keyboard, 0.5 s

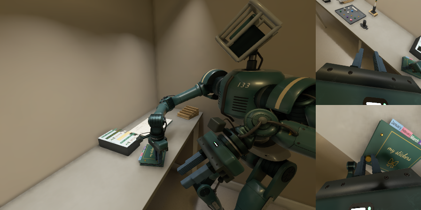R -20 478 588, 0 100 0, -51 0 86, 17. L 53 278 278, -80 60 -7, -9 -1 100, 30. Base. Camera 510, -2 31 95, 100 5 0

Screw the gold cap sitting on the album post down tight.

R> s1 e9 x17
